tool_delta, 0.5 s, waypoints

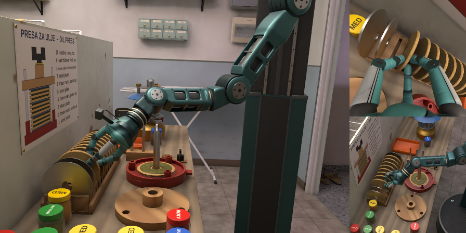R -219 292 804, -71 71 0, 0 0 100, 14, tips 0 -17 153, 11 7 153, -14 8 153. Base. Camera 374, 1 20 98, 100 -4 0

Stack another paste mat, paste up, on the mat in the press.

R517500483500500500486t500518491i484490489m518490490 B500500500
